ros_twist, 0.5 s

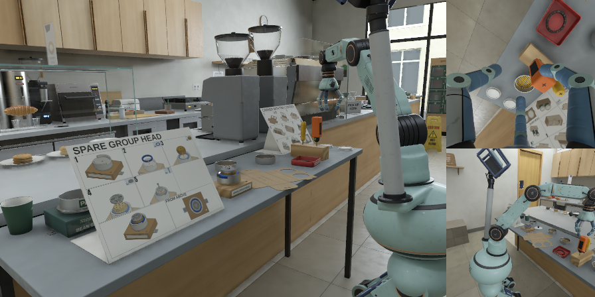R 443 -331 275, -5 0 -100, 97 25 -5, 66, tips 0 -41 146, 35 20 146, -36 21 146. Base. Camera -464 1161 400, 75 -64 -19, -65 -76 -3

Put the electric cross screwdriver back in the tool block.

finished: true
